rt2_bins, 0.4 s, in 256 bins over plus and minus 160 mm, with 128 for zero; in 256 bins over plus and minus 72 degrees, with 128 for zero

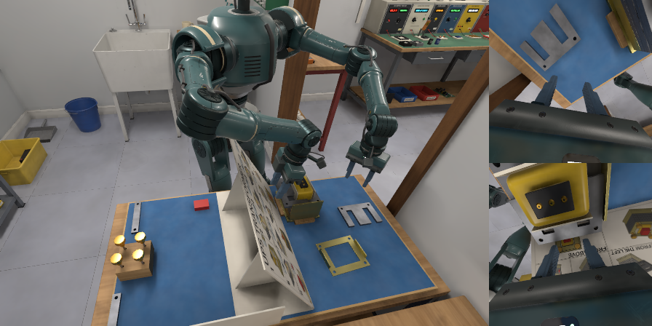R 374 -209 110, -16 -21 -96, 80 -60 0, 47. L 541 17 104, 0 0 -100, -100 0 0, 50. Base. Camera 641 -699 693, -48 58 -66, 75 66 4

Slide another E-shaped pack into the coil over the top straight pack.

0 129 130 120 131 126 128 147 128 128 128 128 128 128 140 128 128 128
